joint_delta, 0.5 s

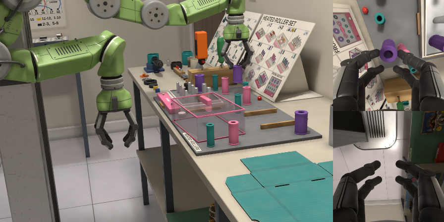R joints -23 -64 19 137 37 -113 62, 140 -174 813, 0 0 -100, 100 -3 0, 29, tips 19 -22 147, 18 22 146, -18 22 147, -18 -22 146. L joints 3 30 31 44 132 132 113, 633 230 901, 1 0 -100, -96 26 -1, 31, tips 18 23 147, 18 -24 147, -18 -16 145, -18 18 145. Torso joints 720. Base. Camera 51 -1343 1245, 18 94 -29, 98 -21 -6

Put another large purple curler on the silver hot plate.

R500518472511501498501501i500500500m500500500r500500499 L414244756592353696438485t500496499i500505499m500500501r500500501 T502 B500500500
